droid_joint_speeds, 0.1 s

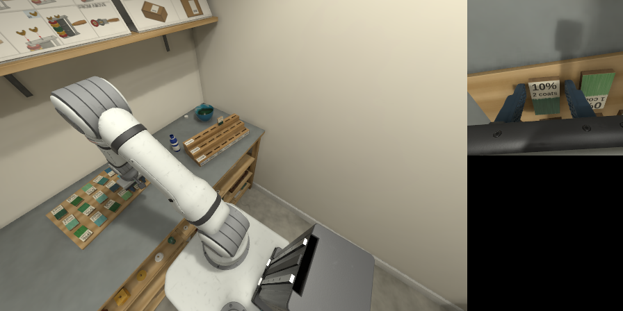R joints -4 40 114 0 11 2, 600 37 865, 26 2 -97, -5 100 0, 52. Torso joints 547. Base. Camera -32 87 1574, 37 -53 -76, -82 -57 0

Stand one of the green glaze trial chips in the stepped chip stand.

[0.00, 0.00, 0.00, 0.00, 0.00, 0.00, 0.89, 0.000, 0.000, 0.000, 0.00]
